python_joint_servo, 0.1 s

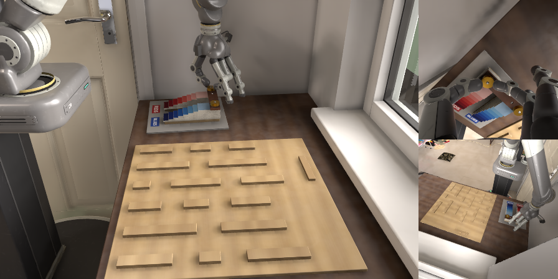R joints 0 37 41 108 -45 54 82, 500 286 70, 0 3 -100, 78 -63 -2, 19, tips 0 -23 159, 30 98 175, 0 19 161, -30 98 175. Torso joints 653. Camera 549 -877 548, -5 86 -50, 100 4 -2
arm.servo_j([0.001, 0.646, 0.713, 1.884, -0.792, 0.934, 1.430])
arm.gripper.move(0.019)
arm.move_thumb(0.000, -0.023, 0.159)
arm.move_index(0.030, 0.098, 0.175)
arm.move_middle(0.000, 0.019, 0.161)
arm.move_ring(-0.030, 0.098, 0.175)
torso.move(0.653)

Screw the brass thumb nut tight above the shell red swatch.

arm.servo_j([0.001, 0.645, 0.712, 1.886, -0.791, 0.933, 1.435])
arm.gripper.move(0.004)
arm.move_thumb(0.000, -0.022, 0.159)
arm.move_index(0.030, 0.099, 0.174)
arm.move_middle(0.000, 0.017, 0.161)
arm.move_ring(-0.030, 0.101, 0.173)
